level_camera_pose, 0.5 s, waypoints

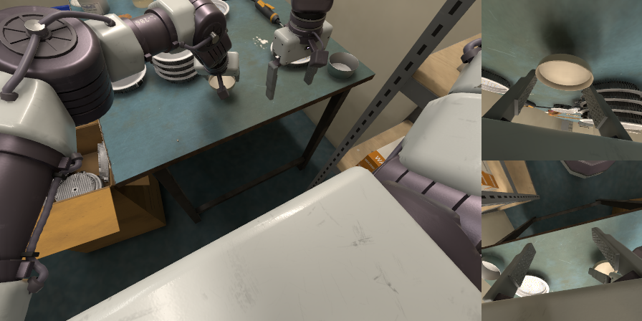R 122 368 417, 0 100 0, -89 0 -46, 104. L -57 451 549, 4 82 56, -100 0 6, 82. Camera 505, 0 87 48, 100 0 0
R530592354500600500411500454104 L486613387504582556400500506082

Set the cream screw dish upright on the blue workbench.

L470610368503582556400500506077
